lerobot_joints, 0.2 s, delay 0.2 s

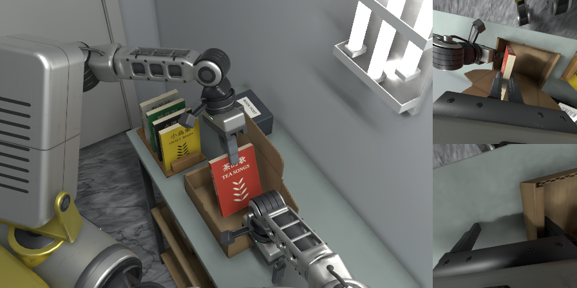R joints 104 59 -122 121 -94 69 -94, 363 -242 19, 0 0 -100, 42 91 0, 110. L joints 104 4 -87 71 118 -83 44, 429 -108 224, -16 -34 -93, 38 85 -37, 12. Torso joints 347. Base. Camera -115 -482 1073, 50 38 -77, 59 -81 -1
{"right_j1.pos": 104.3, "right_j2.pos": 58.7, "right_j3.pos": -122.2, "right_j4.pos": 121.5, "right_j5.pos": -94.3, "right_j6.pos": 69.4, "right_j7.pos": -93.8, "right_grip.pos": 100, "left_j1.pos": 104.1, "left_j2.pos": 3.6, "left_j3.pos": -87.3, "left_j4.pos": 71.1, "left_j5.pos": 118.0, "left_j6.pos": -82.5, "left_j7.pos": 44.4, "left_grip.pos": 11, "t1.pos": 346.8, "forward.pos": 0.0, "left.pos": 0.0, "turn_left.pos": 0.0}

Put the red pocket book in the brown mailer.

{"right_j1.pos": 104.3, "right_j2.pos": 58.7, "right_j3.pos": -122.2, "right_j4.pos": 121.5, "right_j5.pos": -94.3, "right_j6.pos": 69.4, "right_j7.pos": -93.8, "right_grip.pos": 100, "left_j1.pos": 101.9, "left_j2.pos": 4.0, "left_j3.pos": -87.9, "left_j4.pos": 72.5, "left_j5.pos": 116.5, "left_j6.pos": -80.2, "left_j7.pos": 44.5, "left_grip.pos": 0, "t1.pos": 346.8, "forward.pos": 0.0, "left.pos": 0.0, "turn_left.pos": 0.0}
